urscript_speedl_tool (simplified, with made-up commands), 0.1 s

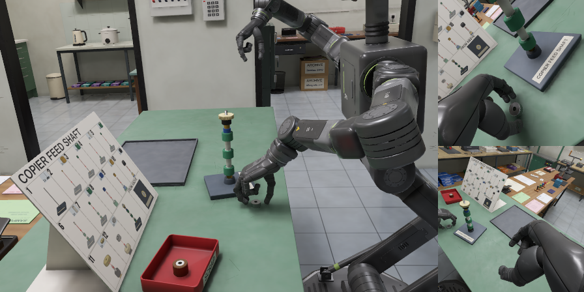R 105 203 1388, 14 91 -40, -95 0 -32, 26, tips 15 18 124, 15 75 125, 6 44 74, -10 40 66, -21 39 59. L 72 519 952, 0 100 0, 98 0 -22, 41, tips 15 -19 124, 24 -75 126, 6 -75 125, -10 -40 66, -22 -39 60. Base. Camera 540, -2 35 94, 100 6 0

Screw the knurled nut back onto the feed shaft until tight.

right: speedl(in_tool([0.000, 0.000, 0.000, 0.00, 0.00, 0.00]), a=5)
right: rq_move(185)
right: set_thumb([0.000, 0.000, 0.000])
right: set_index([0.000, 0.000, 0.000])
right: set_middle([0.000, 0.000, 0.000])
right: set_ring([0.000, 0.000, 0.000])
right: set_little([0.000, 0.000, 0.000])
left: speedl(in_tool([-0.002, 0.007, 0.006, 0.00, 0.00, 0.00]), a=5)
left: rq_move(147)
left: set_thumb([0.000, 0.000, 0.000])
left: set_index([0.000, 0.000, 0.000])
left: set_middle([0.000, 0.000, 0.000])
left: set_ring([0.000, 0.000, 0.000])
left: set_little([0.000, 0.000, 0.000])
set_base([0.000, 0.000, 0.00])
